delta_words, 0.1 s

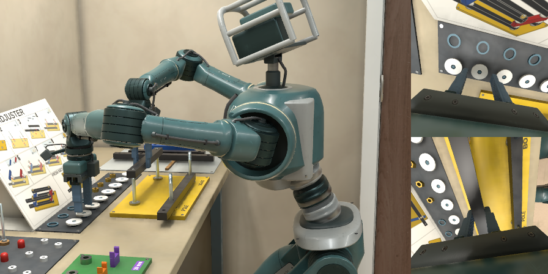R -186 412 1582, 0 100 0, 98 0 -19, 25. L -324 475 1428, 0 100 0, 19 0 98, 51. Base. Camera 516, 0 21 98, 100 2 0

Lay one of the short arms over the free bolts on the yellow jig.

R down 32 tipaway 0 close 12 L right 0 B500500500
